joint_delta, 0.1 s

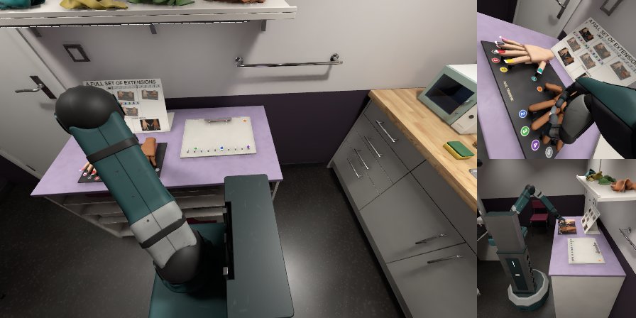R joints 57 36 109 -1 7, 389 -472 92, 5 5 -100, 47 -88 -2, 9, tips 18 29 107, 18 61 108, 6 43 69. Torso joints 656. Base. Head -94 52. Camera -64 97 781, -4 -62 -78, -100 7 0

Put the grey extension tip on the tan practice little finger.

R498502497501501499t500501500i500498499m500500500 B455500499
